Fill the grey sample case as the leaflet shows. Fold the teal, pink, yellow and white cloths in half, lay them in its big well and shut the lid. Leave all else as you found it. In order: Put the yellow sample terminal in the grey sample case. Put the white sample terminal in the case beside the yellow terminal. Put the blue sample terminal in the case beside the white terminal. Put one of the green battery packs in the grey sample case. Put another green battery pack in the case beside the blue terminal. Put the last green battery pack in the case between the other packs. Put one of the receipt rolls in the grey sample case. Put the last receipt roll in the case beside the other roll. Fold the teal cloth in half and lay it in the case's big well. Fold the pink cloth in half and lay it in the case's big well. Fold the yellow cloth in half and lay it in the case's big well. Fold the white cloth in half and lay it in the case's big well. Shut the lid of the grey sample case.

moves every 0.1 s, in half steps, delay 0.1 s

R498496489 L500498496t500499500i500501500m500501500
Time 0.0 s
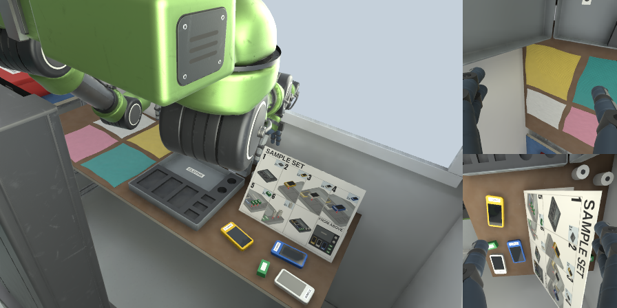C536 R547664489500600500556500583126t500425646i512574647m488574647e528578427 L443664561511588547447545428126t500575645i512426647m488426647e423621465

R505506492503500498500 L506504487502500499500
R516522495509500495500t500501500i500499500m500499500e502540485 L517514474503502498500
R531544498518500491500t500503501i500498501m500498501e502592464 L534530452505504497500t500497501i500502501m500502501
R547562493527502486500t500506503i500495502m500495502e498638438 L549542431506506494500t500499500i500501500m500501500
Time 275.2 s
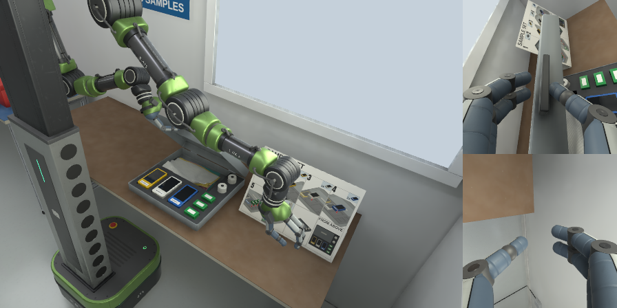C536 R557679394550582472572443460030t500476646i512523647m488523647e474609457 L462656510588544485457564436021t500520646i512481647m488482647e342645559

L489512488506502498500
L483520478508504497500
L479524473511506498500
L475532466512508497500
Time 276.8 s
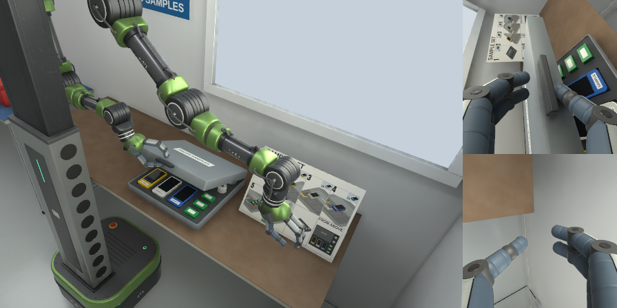C536 R557679394550582472572443460030t500476646i512523647m488523647e474609457 L448686488589542485455584471027t500523645i512479647m488480647e337645555

L481566472521508498500
L482566473519508499500t500498500
L482568476519508499500t500498500
L484566480519506499500t500498500
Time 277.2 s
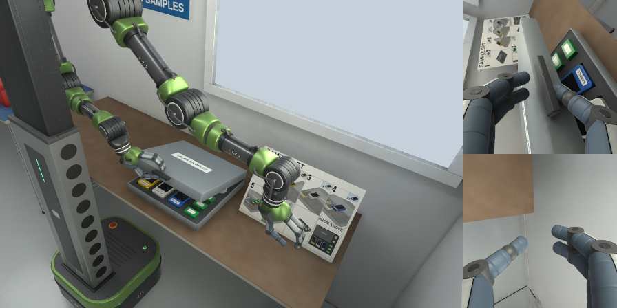C536 R557679394550582472572443460030t500476646i512523647m488523647e474609457 L445697483589543486455588483026t500522645i512479647m488480647e339645552

L486562483519506499500t500498500
L490558485517506500500
L491554487516506499500t500498500
L491552490514504500500
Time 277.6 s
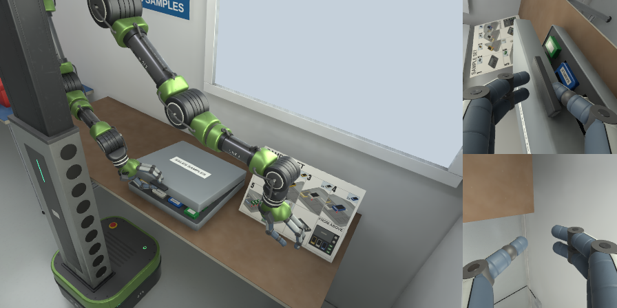C536 R557679394550582472572443460030t500476646i512523647m488523647e474609457 L443708480589544488455589495025t500522646i512479647m488480647e342643547

L492548491513504498500
L493542493512504499500
L494538494510502500500
L495532496510502500500t500499499
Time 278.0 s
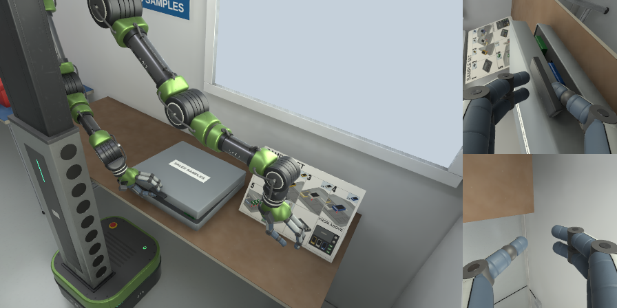C536 R557679394550582472572443460030t500476646i512523647m488523647e474609457 L442717478589544489456590503025t500521646i512479647m488480647e345641542

L496528498508502502500
L496526498507502500500
L496522498507502500500
L497520499
